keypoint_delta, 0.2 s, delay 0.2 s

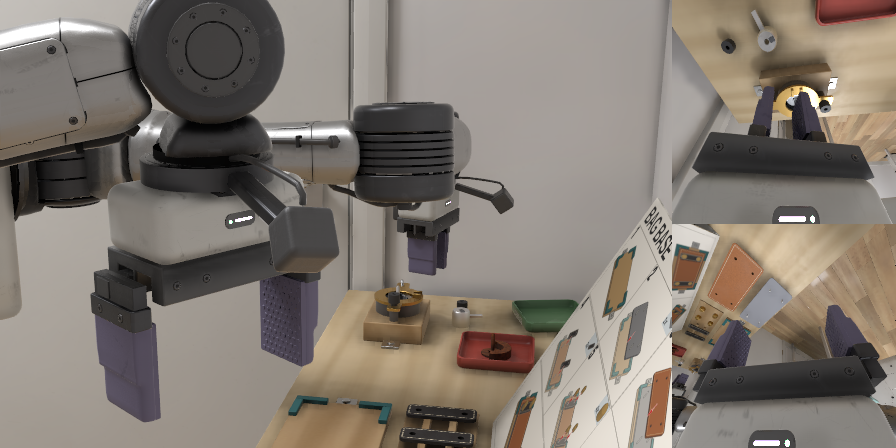R -68 205 481, 0 100 0, -73 0 -68, 94. L 127 377 1233, 0 100 0, -49 0 -87, 26. Base. Camera 473, 0 25 97, 100 0 0

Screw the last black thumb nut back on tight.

L551529551512500497490499505 B500500500
